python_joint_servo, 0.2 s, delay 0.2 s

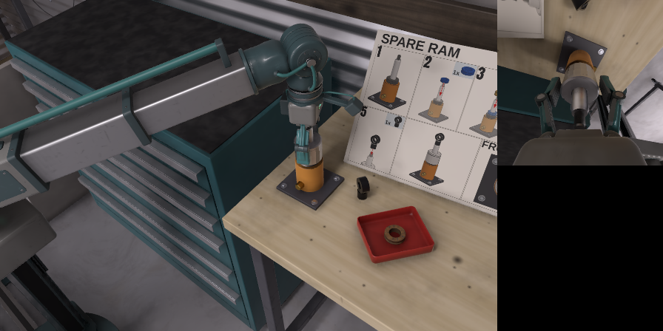R joints -54 100 185 185 0 -100 -148, 529 662 999, 0 0 -100, 38 -92 0, 66. Torso joints 597. Base. Camera 960 117 1646, -54 47 -70, 74 66 -13
arm.servo_j([-0.945, 1.741, 0.185, 0.185, 0.000, -1.743, -2.591])
arm.gripper.move(0.066)
torso.move(0.597)
base.move(0.000, 0.000, 0.000)

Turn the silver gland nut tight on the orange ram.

arm.servo_j([-0.945, 1.741, 0.185, 0.185, -0.001, -1.743, -2.843])
